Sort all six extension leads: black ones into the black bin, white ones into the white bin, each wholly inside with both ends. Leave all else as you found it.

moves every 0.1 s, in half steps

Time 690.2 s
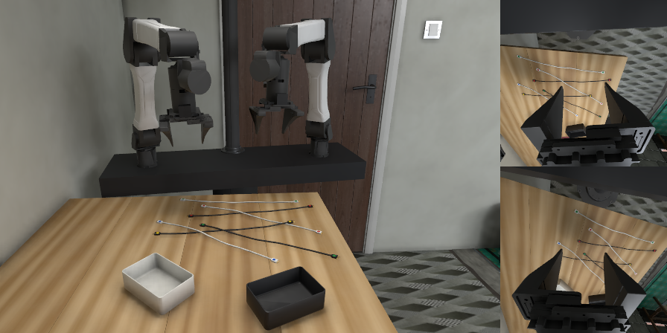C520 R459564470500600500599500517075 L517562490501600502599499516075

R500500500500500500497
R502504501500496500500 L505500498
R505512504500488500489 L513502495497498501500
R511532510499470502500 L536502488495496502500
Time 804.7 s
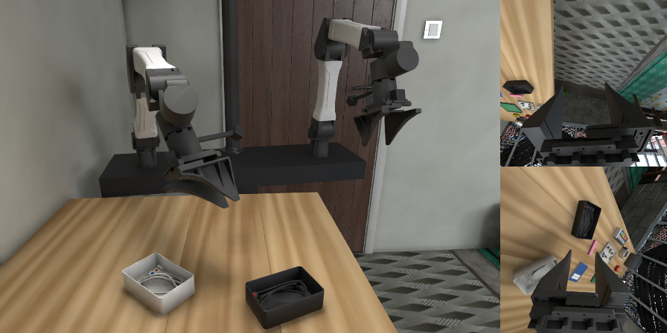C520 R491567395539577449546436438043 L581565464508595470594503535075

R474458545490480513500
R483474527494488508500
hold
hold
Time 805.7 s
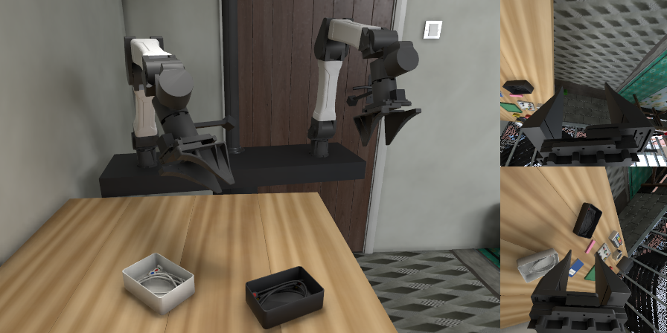C520 R489564399539577449553436444043 L581565464508595470594503535075

done
